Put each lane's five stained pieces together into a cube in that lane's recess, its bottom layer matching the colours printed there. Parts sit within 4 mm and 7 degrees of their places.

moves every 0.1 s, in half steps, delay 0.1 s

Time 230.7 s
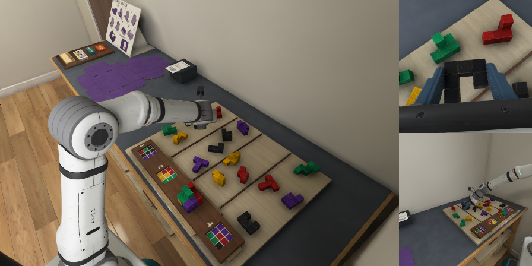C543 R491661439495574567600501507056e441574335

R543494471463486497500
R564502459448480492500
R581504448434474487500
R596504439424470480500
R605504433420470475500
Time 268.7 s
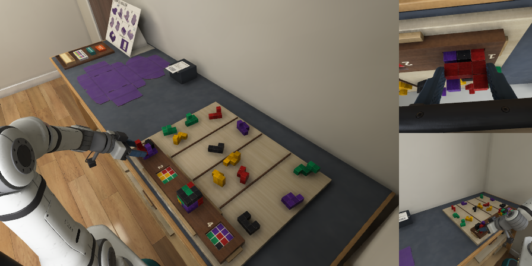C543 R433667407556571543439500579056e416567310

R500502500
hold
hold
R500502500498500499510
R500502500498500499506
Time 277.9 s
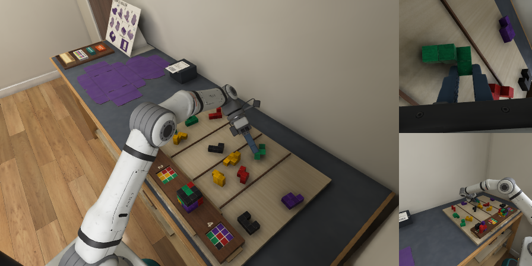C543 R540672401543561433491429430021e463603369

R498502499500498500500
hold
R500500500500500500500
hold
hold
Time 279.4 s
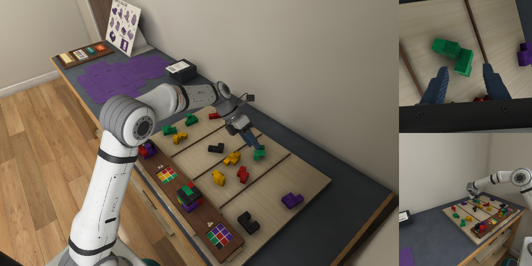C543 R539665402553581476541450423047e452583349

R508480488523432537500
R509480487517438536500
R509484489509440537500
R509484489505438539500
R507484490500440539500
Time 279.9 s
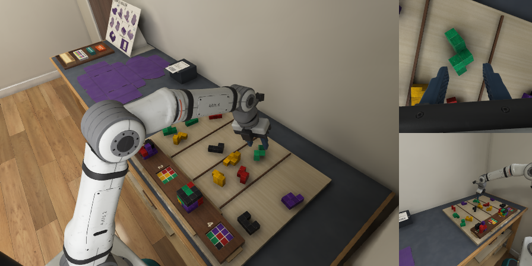C543 R541661399525596511588482457047e455579336

R507482490498446535500
R504488493495460526500
R503494495494476516500
R499496497497488508500
R499498497
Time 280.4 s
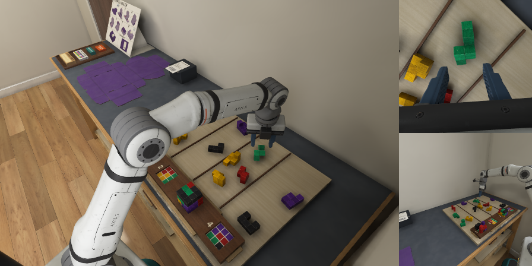C543 R543658397500599513599501486047e465584338

hold
hold
R501524503
R501548506499500497500
R502560508
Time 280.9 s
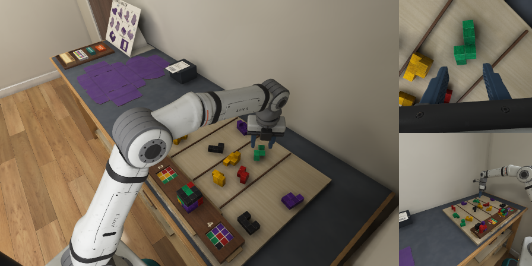C543 R543663397501599513599501487047e466585339

R500552507
R499540504
R501528503
R500516500
hold
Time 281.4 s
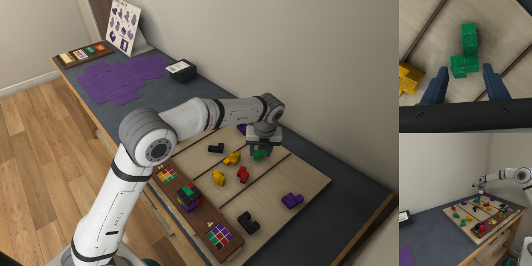C543 R543672398501599512599500487047e467587340

hold
R500498500500498500483
hold
hold
hold
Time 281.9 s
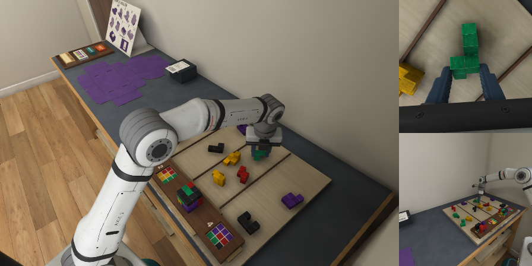C543 R543672398501599512599500487037e467587340

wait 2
R500486500500500500490
R500468500
R500442500
R497424501
R488422499499498502500
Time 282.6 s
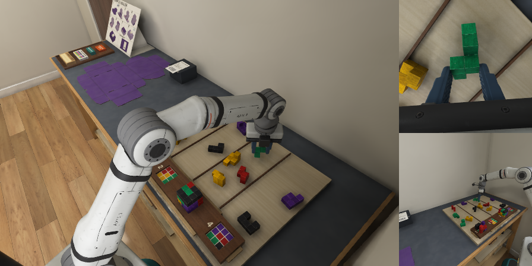C543 R543664398501599512599500487037e466585339

R477432502496496499500
R455456503490490501500
R428474507484486502500
R401486508478480500500
R381488509474474499500
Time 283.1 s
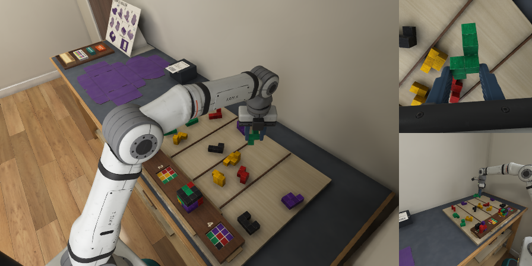C543 R531651400500600504600500495037e456580339

R370486511471472500500
R367486512471472500500
R365488511471472497500
R365488511472472496500
R367488512473472494500
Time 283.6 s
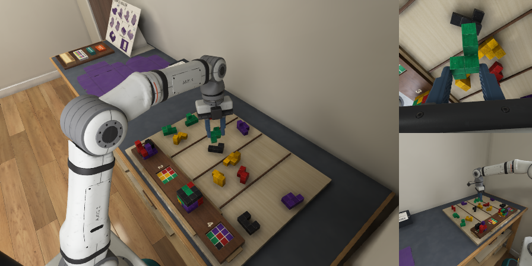C543 R497648402505598479598499521037e439574339

R368488510473472494500
R366486509472472491500
R367486512473472489500
R367488512475472488500
R372488511476474489500
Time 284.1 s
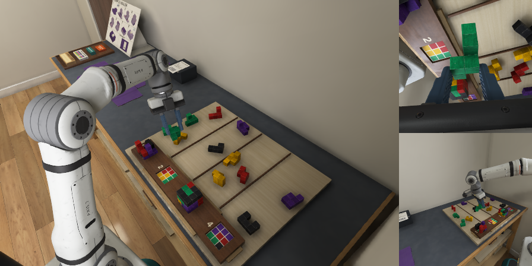C543 R462644406522589459589499546037e425573341

R391490509479478488500
R412494509484482492500
R441502506489488495500
R462508503492494497500
R483516501
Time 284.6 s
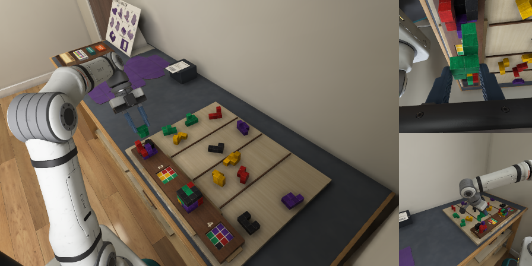C543 R438643408537579452580500560037e417574345

R494518501
R500512500
hold
hold
hold
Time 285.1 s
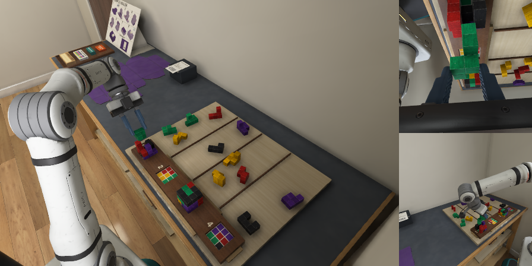C543 R437646408537579451580500561037e417574346

R503508499501498498500
R503518499
R499526497
R497532498
R498532499
R500528500
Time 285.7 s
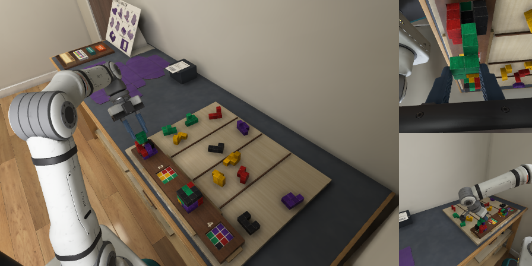C543 R437652407538579452579499561037e416575347

R500522500
R500518500
R500516500
R500514500
hold
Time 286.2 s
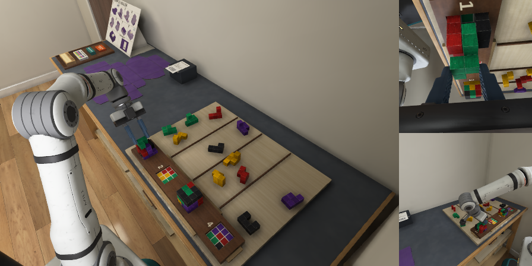C543 R437657407538579452579499561037e416576349

R500502500
hold
hold
R500508500
R500518500
R500520500
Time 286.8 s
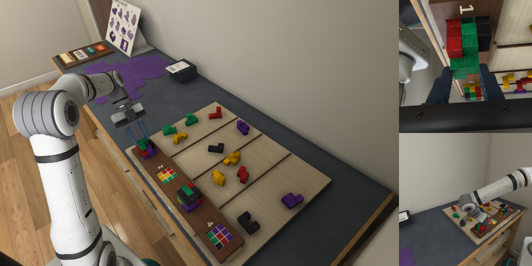C543 R437659407538579452579499561037e416576349

R500516500
R500510500
hold
hold
R500502500500500500510
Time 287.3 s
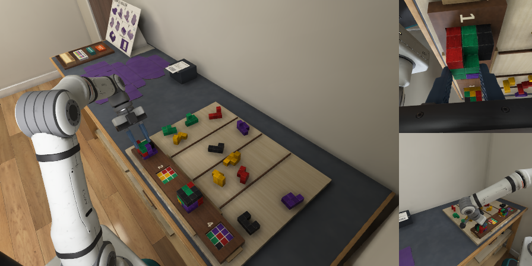C543 R437662407538579452579499561037e416576350

R500502500500500500507
hold
hold
R499494502
R494484508
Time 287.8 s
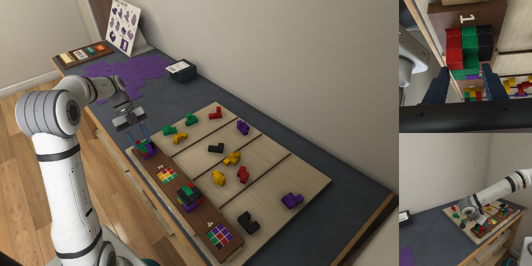C543 R437662407538579452579499561044e416576350

R494478520500494500500
R501478532501486498500
R516484544501472496484
R537494561498458492500
R547502570493448488500
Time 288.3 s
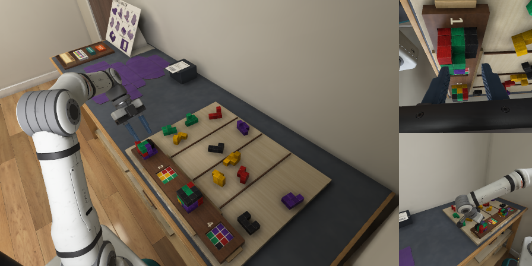C543 R440658417549577460566497575039e415578353

R550504572491446489500
R542502559491454489500
R531502540494468491500
R516502523496482495500
hold
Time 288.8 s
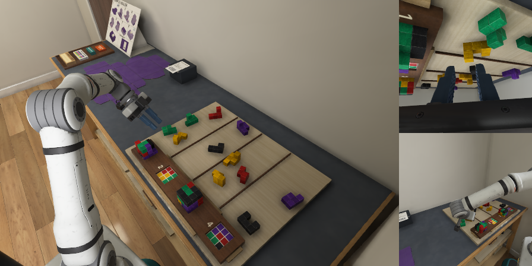C543 R449658430566571474537500593028e415581359

hold
hold
R514514493
R531532487
R543544483
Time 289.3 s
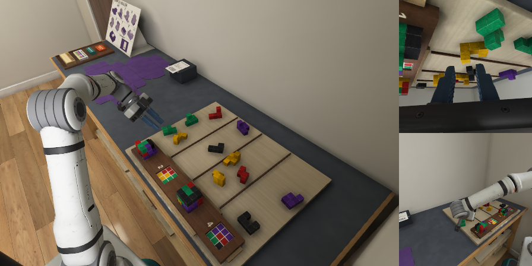C543 R452662429566571474536500593028e416581359

R544546484
R539542485
R532534488
R523524491
R517516492
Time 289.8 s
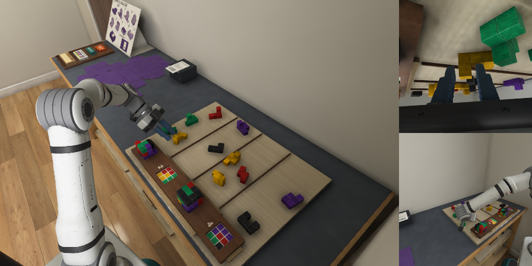C543 R462672426566571474536500593028e419582360

R508510496
hold
R500500500
R500498500500500500483
hold
hold
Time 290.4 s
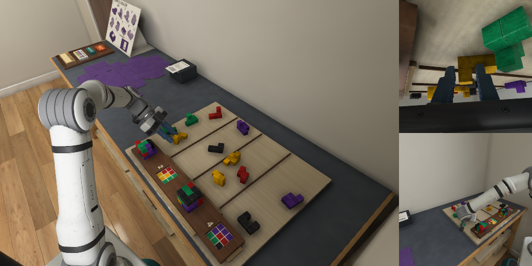C543 R463673425566571474536500593028e420582360

hold
hold
hold
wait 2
R500484500
R501466498
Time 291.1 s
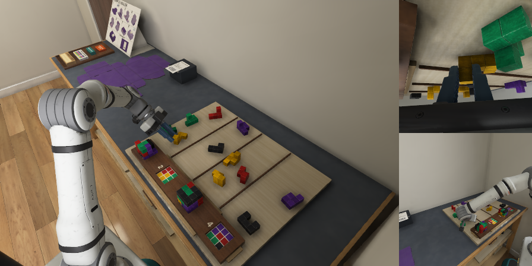C543 R463673425566571474536500593018e420582360

R501448496502504504500
R503446492505512511500
R506462484513524523500
R509488475521536533500
R514502468535546541500
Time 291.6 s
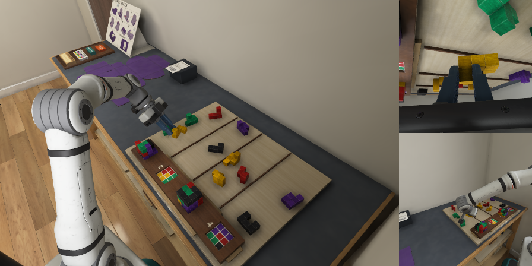C543 R464662423554579472547499588018e423578352

R514508464546554543500
R515508460558560536500
R515510460563562528500
R515510460568562514500
R516508462567562504500
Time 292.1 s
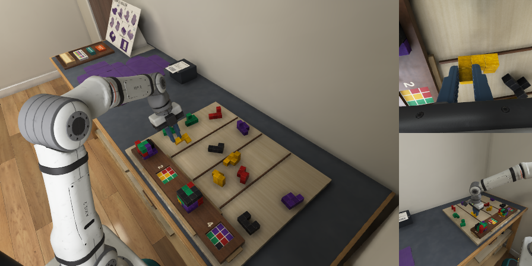C543 R468664413517599500586485549018e426569329

R514508464564560495500
R515508467558558486500
R512506472546550482500
R507504478536540483500
R507504486527532485500
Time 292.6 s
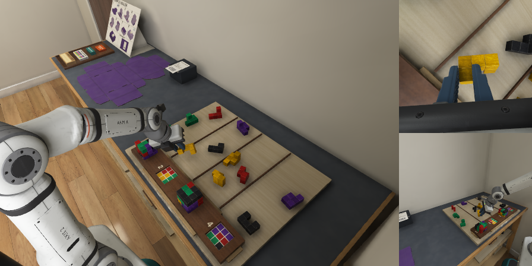C543 R471666404535586536594466489018e418567309

R506504487522528486500
R506504487519528486500
R506502487518528483500
R506502487517526482500
R505502489517524482500
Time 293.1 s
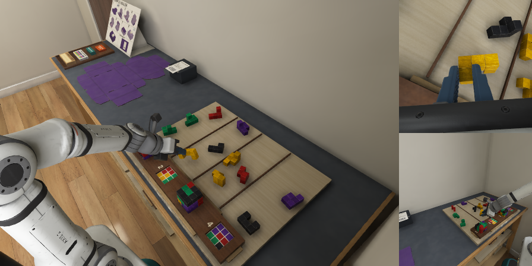C543 R472668401556573540582459460018e417566307

R506500492513520487500
R503500495508514491500
hold
R500500500501502498500
hold
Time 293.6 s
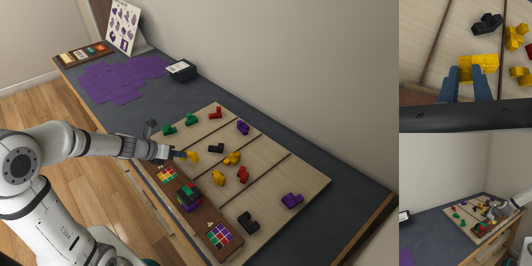C543 R473668399567564537572456447018e418567310

hold
R500514500
R500526500503500499500
R499528502
R498520499500500500510
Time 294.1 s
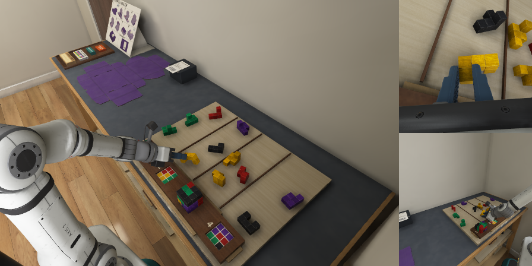C543 R473672399567564538572456446018e419567314

hold
R500504500
hold
hold
hold
R495488497
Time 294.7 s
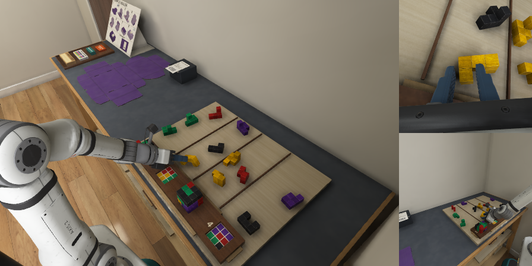C543 R473674399567564538572456447028e419567315

R492476494
R489470495498502503500
R492472497494504506538
R497478501491506511500
R502484504487510513500
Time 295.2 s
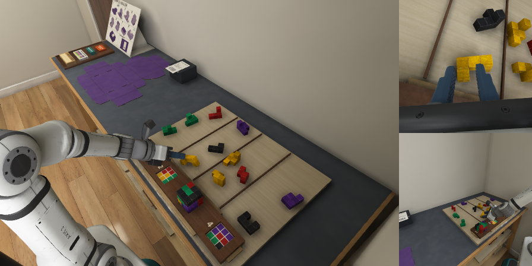C543 R471668398566567535572456446028e417566308

R504486508479514520500
R507484512471518526500
R509476516460524531500
R508474517452528535500
R505478518453526534500
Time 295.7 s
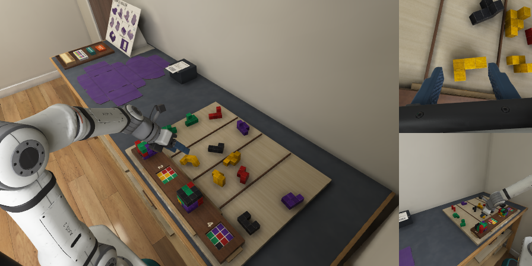C543 R473662401553585505572458445066e421568321

R503480514459520525500
R503486509470514516500
R501490506482510509500
hold
R500498500497502501500
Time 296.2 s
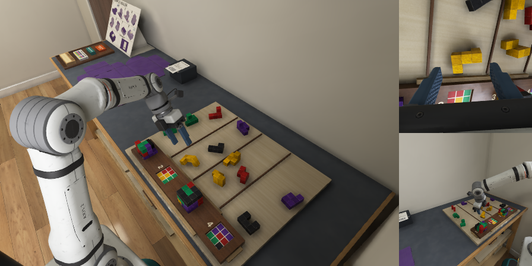C543 R474658404536590473572455446066e426571336

R501500498
hold
hold
hold
R512524493
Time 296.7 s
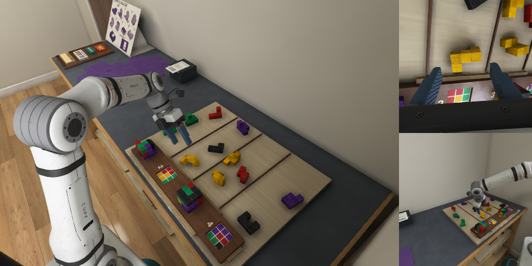C543 R474658404536589473571455446066e427571336

R522546486501498498500
R524556482
R520552484
R516542487
R514530490
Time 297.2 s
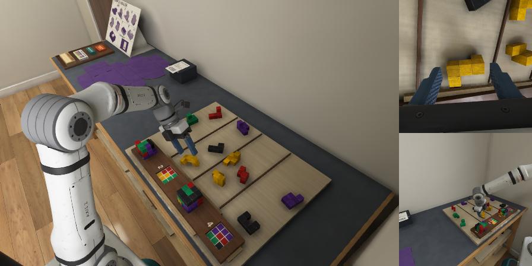C543 R479671400536589473572455447066e429573339

R506514494
hold
hold
R500498500500500500483
hold
hold
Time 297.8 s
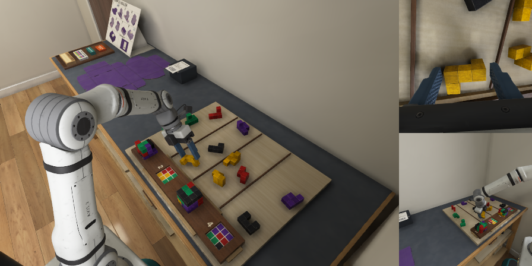C543 R480673399537589473572455447060e430573339

hold
hold
hold
R500486500500500500490
R500468500
R498440499
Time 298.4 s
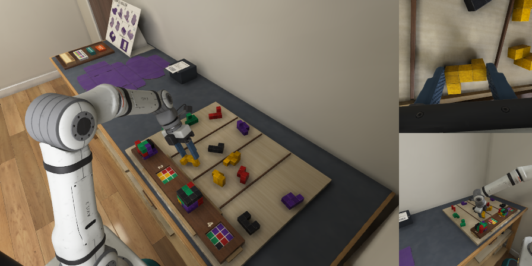C543 R480671399536589473572455447056e429572338

R497420501502500501500
R488420504503502502500
R474434509506506506500
R449456519510512514500
R423474528516516523500
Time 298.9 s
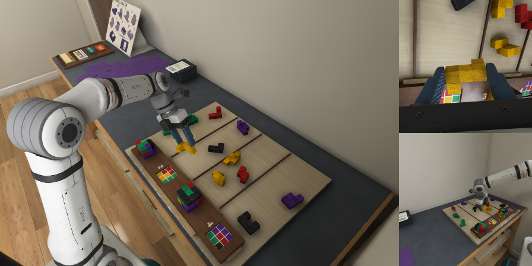C543 R476653401533591476571459443056e426570331

R400484539523520527500
R386484544528522531500
R391484540529522529500
R410488534525520524500
R436496524518514517500
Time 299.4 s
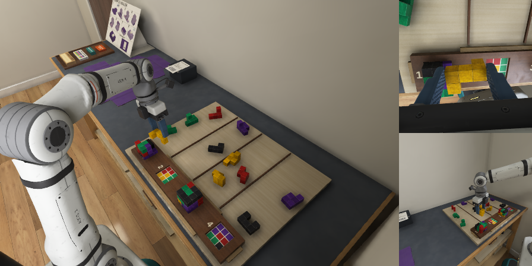C543 R450648411507599493565489425056e422569326

R460504517512508511500
R483514508
R494520501
hold
R500504500
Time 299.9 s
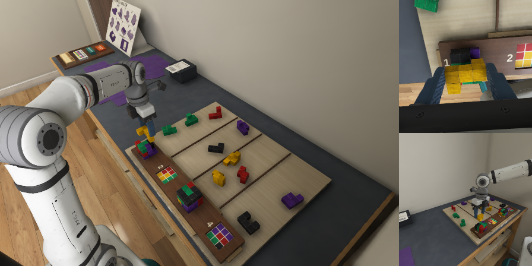C543 R443651414501600500562499421056e421568325

hold
hold
R502508501500502500500
R502516501
R502522501
R500524500
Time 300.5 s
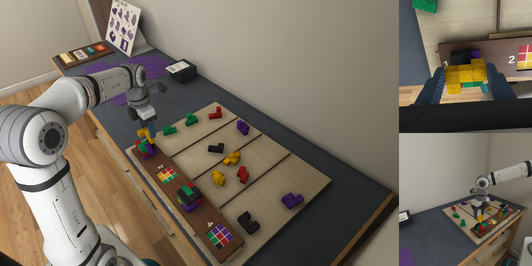C543 R443653414501600500561499421056e422569326

R498522499
R498516499
R500514500
R500512500
hold
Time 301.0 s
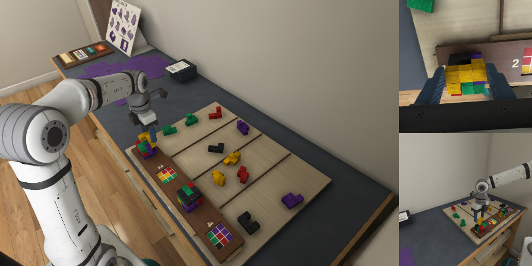C543 R443658414501600499561499421056e422569328

hold
hold
R500510500499500502500
R501518498
R500520500
